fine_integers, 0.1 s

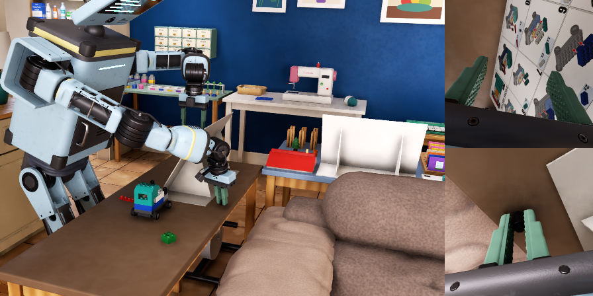R 548 49 19, 7 19 -98, -95 31 -1, 14. L 350 250 237, 0 0 -100, 100 1 0, 70. Base. Camera 1010 -1412 655, -29 92 -28, 95 32 4
54770,4876,1863,-17405,24031,1731,1427,35033,25036,23719,22097,22331,-83,7031,0,0,0

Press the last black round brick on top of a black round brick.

54719,4430,3178,-17299,24102,1722,0,35032,25034,23718,22098,22330,-83,7031,-19,-18,-2
